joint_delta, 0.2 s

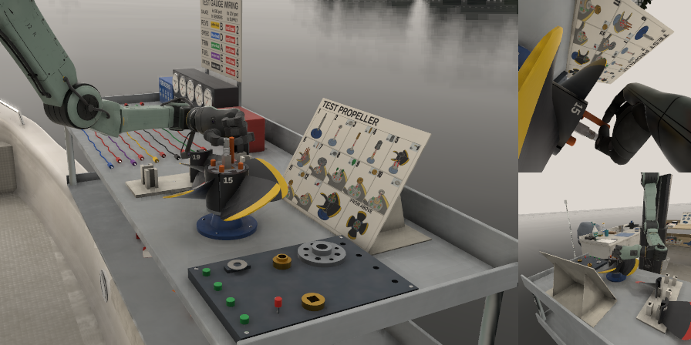R joints -29 24 58 -91 -99 11, 597 -2 1092, -29 -96 0, 95 -29 7, 0, tips 23 42 128, 25 66 131, 8 54 76, -13 52 67. Torso joints 832. Base. Camera 69 -1185 1466, 43 84 -33, 89 -45 1

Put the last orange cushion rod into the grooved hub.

R501511443509501548500t501505498i501496498m500500500r500500500 B500500500
